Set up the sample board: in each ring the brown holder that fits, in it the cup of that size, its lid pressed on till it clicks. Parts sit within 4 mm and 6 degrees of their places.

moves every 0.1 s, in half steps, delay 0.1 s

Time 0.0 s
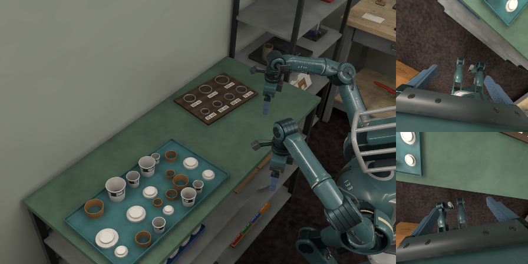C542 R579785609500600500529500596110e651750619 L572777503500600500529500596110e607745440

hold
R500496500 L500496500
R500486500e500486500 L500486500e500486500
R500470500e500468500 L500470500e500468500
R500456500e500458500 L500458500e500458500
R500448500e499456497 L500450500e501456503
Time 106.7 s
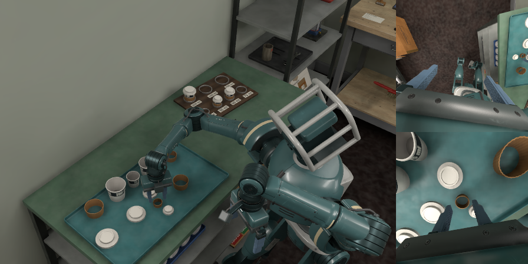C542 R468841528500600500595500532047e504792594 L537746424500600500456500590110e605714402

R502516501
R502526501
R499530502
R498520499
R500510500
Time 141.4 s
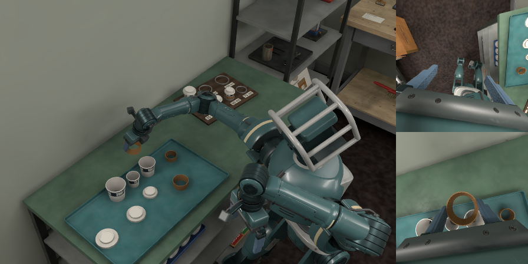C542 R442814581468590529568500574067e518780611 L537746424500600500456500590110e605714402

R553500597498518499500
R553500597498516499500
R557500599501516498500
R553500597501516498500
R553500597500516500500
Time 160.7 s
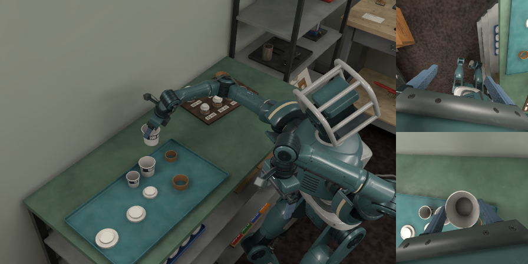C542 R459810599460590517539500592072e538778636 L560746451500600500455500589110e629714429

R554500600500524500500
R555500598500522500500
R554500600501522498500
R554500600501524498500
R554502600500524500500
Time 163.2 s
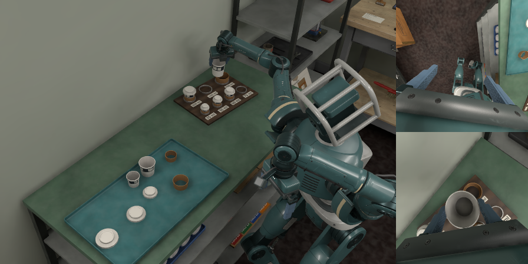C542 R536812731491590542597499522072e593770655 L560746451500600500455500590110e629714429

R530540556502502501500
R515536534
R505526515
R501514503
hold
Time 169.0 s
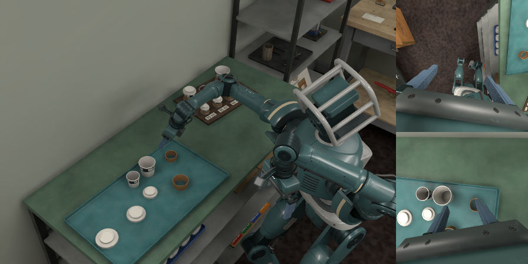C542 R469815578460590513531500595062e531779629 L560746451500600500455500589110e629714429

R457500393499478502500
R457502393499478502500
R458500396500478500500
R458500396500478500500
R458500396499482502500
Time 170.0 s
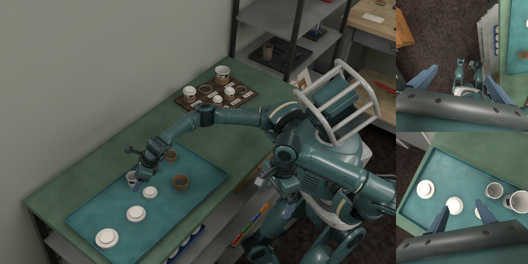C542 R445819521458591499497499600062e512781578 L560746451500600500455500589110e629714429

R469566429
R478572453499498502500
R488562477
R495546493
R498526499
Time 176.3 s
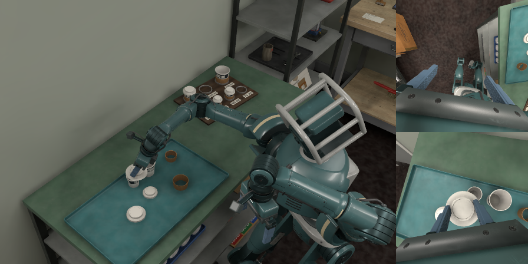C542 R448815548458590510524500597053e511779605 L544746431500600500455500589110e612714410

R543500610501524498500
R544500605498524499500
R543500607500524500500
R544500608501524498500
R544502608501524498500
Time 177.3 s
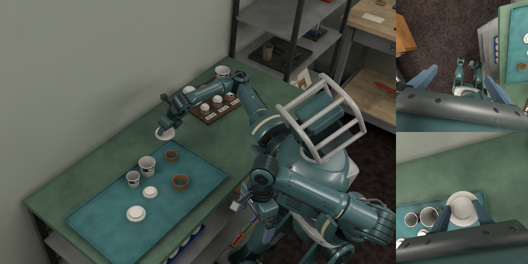C542 R473815606467590528564500577053e554771633 L544746431500600500455500589110e612714410

R545500606501524498500
R545500606501524498500
R545500606500524500500
R545500606500524500500
R545500606500524500500e551494499
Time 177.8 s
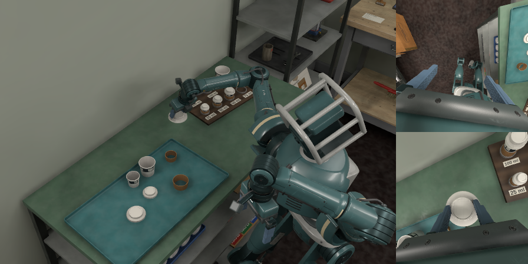C542 R486815634474590534580500561053e573768635 L544746431500600500455500589110e612714410

R544500605500524500500e547500499
R545500604502524501500e540500498
R546500605503524499500e531498497
R546500605501524498500e527500497
R545498606500522500500e520500497
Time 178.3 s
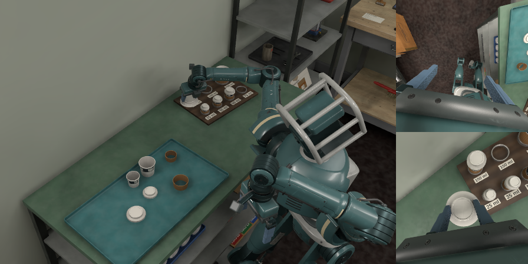C542 R498815660482590539590499543053e582768634 L544746431500600500455500589110e612714410

R544500605500520500500e513498498
R546500605500518500500e507502499
R545500604502516501500e502508501
R545500604502514501500
R545500604503512499500
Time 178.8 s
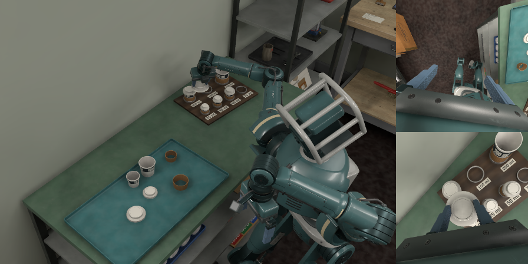C542 R512814691489590542597500526053e585769634 L544746431500600500455500589110e612714409

R543500603501508498500
R541502602500506500500
R536502590
R529502574
R520502553
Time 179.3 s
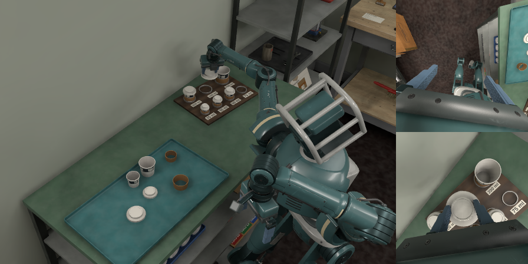C542 R523815716491590542598499521053e576770635 L544746432500600500455500589110e612714409

R511502534
R503502515
hold
hold
hold
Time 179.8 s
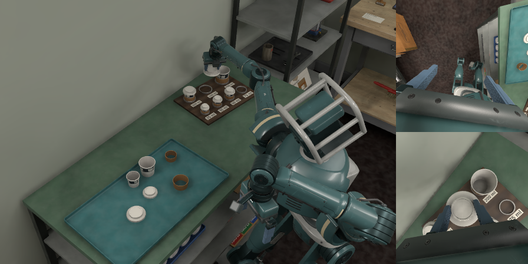C542 R525815720491590543598499521053e572771635 L544746431500600500455500589110e612714409

B499499500
B491496500
B477490500
R503502502500502500500 B463483500
B456480500
R502502504 B457480500
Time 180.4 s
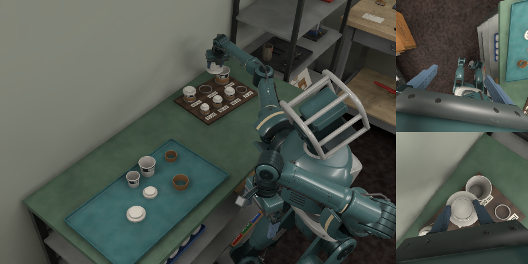C542 R532815729492590543598499520053e582770647 L551746441500600501455500589110e622714421

B466485500
B481491500
hold
hold
hold
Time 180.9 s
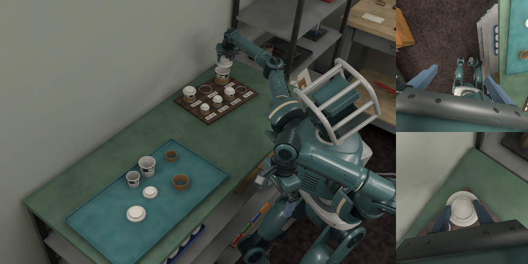C542 R541815740492590543598499520053e588770655 L560746452500600500455500589110e628714429

hold
hold
hold
hold
hold
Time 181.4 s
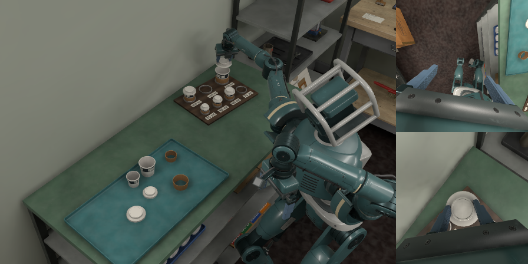C542 R541815740492590543598499520053e588770655 L559746451500600500455500589110e628714429

R498508499
R497516498
R497518498
R498514499
R500508500
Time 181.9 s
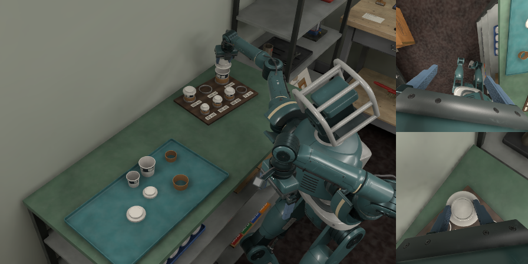C542 R540818740492590543598499520053e588772655 L559746451500600500455500589110e628714429

hold
hold
hold
R498510499
R497522498
R497530498
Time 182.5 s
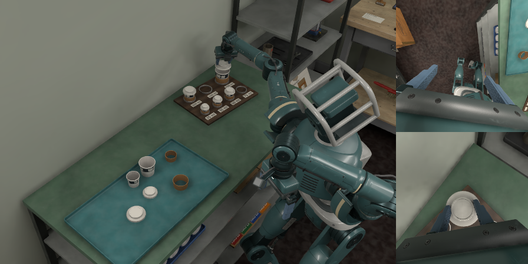C542 R540819740492590543598499520053e588772655 L559746451500600500455500589110e628714429

R498532499
R500526500
R500518500
R500514500
R502514501
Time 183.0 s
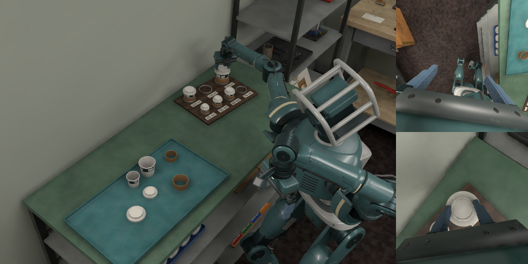C542 R540826739492590543598499520053e588775655 L559746451500600500455500589110e628714429

R501520503
R501524503
hold
hold
hold
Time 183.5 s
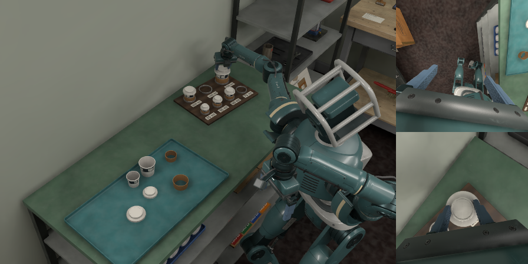C542 R540827739491589544598499520053e588775655 L560746450500600501455499589110e628714429

R502510501
R502500501498500499513
hold
R500500500
hold
R498498499
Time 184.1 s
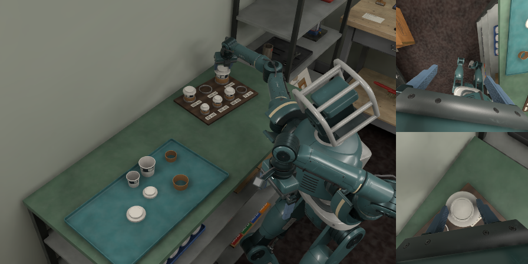C542 R540827739492590543598499521066e589775655 L559746451500600500455500589110e628714429

R501484498
R499470493
R493466468e527488501
R483470437498500499509e546482496
R479480415e557482493
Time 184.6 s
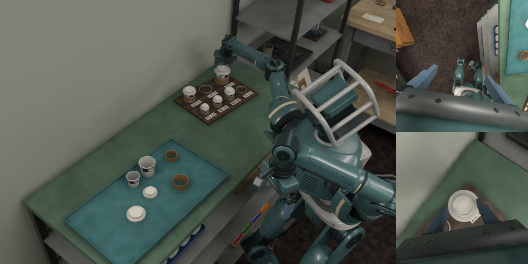C542 R538821735492590543598499521066e594771655 L559746451500600500455500589110e628714429

R475490398
R473496393497500501500
R472500392496500500500
R473502393496500500500
R472504392496500500500e508494498
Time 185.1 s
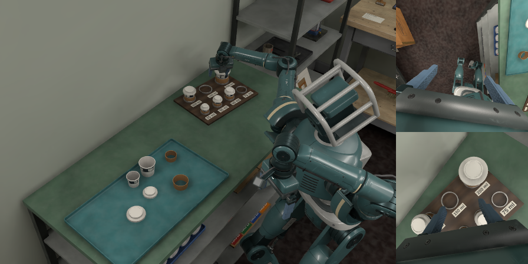C542 R531819708492590542598499521075e604766653 L559746451500600500455500589110e628714429

R473502393494500499500
R472502392494500499500
R473502390494500499500e485500503
R473502393494500499500e479506504
R472502392494500499500e469504506
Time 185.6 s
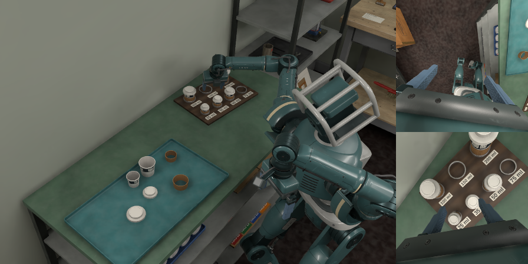C542 R523819679492592538598500520075e602766653 L559746451500600500455500589110e628714429

R472502392494500499500e460502505
R472500392494500499500e458506506
R472500395494500499500
R471500394494498499500
R472502392
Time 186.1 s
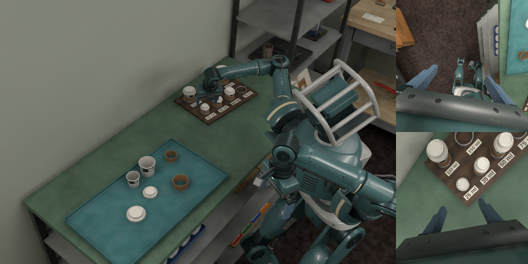C542 R515819650493594533598500520075e589767654 L559746451500600500455500589110e628714429

R473502393496500500500
R473502393494500499500
R473500393494500499500
R472500395494500499500
R472500392494500499500
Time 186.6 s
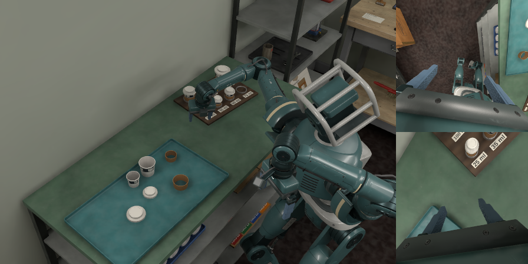C542 R507820621494595529598500521075e567771652 L559746451500600500455500589110e628714429

R472502395
R472502395496500500500
R472500392494500499500
R473500393
R473502393496500500500e415516431
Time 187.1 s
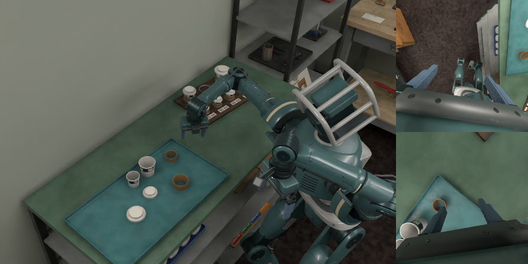C542 R500820592495597525598500520075e541778639 L559746451500600500455500589110e628714429

R472508395496500500500
R471514396
R475528398497498498500
R476538404e450508426
R481550427497500501500e466510442
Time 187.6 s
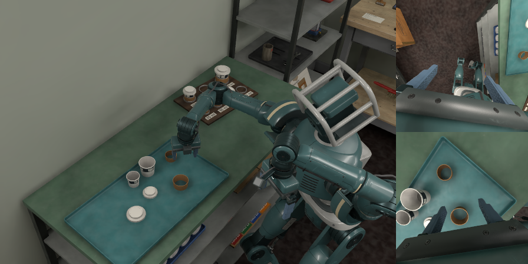C542 R492825563496598522598499521075e523782618 L559746451500600500455500589110e628714429

R486554451e481514461
R493548475
R498534492
R498516499
R500504500
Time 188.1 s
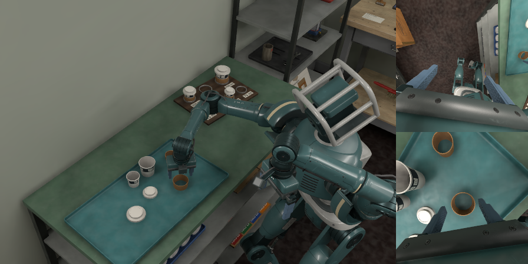C542 R490836554496598521598500520075e520785612 L559746451500600500455500589110e628714429

hold
hold
R502510501
R502522501
R502534501
R500538500
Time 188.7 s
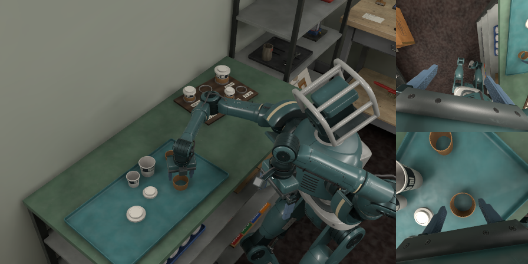C542 R490840554496598521598500521075e520786613 L559746451500600500455500589110e628714429

R500530500
R500516500
hold
hold
R500500500500500500485
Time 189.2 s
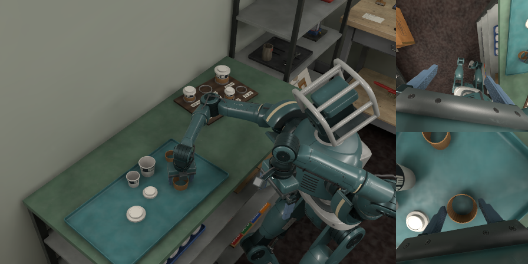C542 R490845554496598521598500521075e520788613 L559746451500600500455500589110e628714429

hold
hold
hold
hold
hold
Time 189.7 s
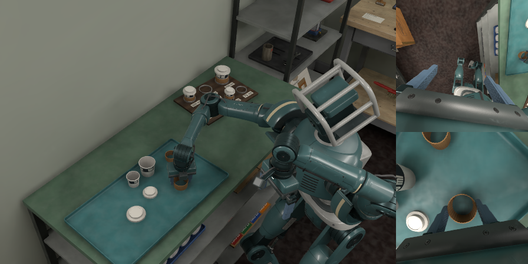C542 R490845554496598521598500521060e520788613 L559746451500600500455500589110e628714429

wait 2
R500486500
R501468503
R502446513
R504432525
R504454521
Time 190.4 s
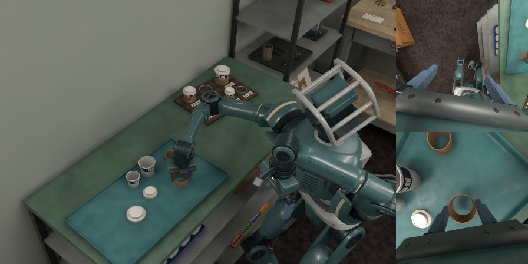C542 R490837556496598521598500521060e521784615 L559746451500600500455500589110e628714429

R502484508
hold
R500500500
hold
R501496503
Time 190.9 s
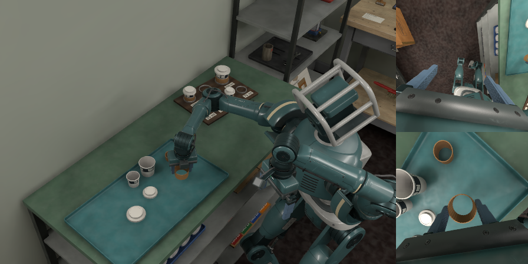C542 R491832558496598521598500521060e522784616 L559746451500600500455500589110e628714429

R502484505
R503472515
R507464541
R511464566
R512470588
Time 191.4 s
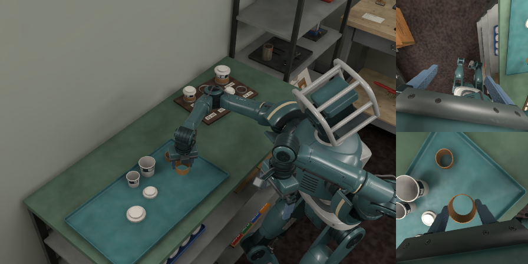C542 R492826564496598521598500521060e526781623 L559746451500600500455500589110e628714429

R515478598
R515486603
R516492606
R516496606
R517498604
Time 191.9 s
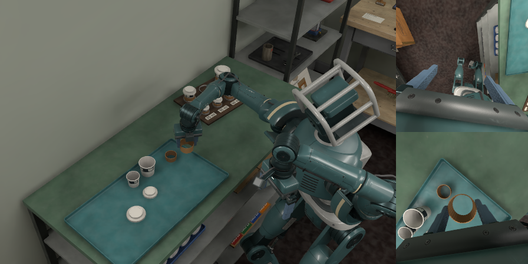C542 R496821591495598521598500521060e545776642 L559746451500600500455500589110e628714429

R517500604
R516500606
R515500607
R515500603e574492528
R515500603e567496520
